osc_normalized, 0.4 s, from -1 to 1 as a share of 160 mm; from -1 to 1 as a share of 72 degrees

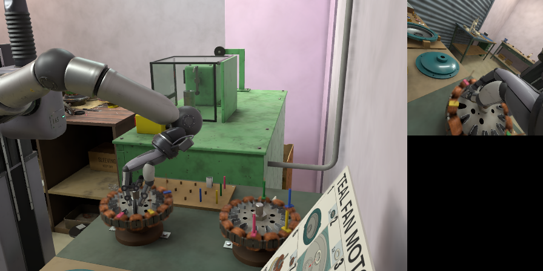R 478 -349 97, -4 -37 -93, -97 -21 13, 0, tips 13 31 105, 13 50 105, 5 37 60, -8 34 53. Base. Camera 712 -982 449, -13 94 -31, 99 13 -3

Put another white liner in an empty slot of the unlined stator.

[0.002, -0.014, -0.009, 0.097, 0.028, -0.001, 1.00, 0.000, 0.000, 0.000, 0.000, 0.000, 0.000, 0.000, 0.000, 0.000, 0.000, 0.000, 0.000, 0.000, 0.000, 0.000]
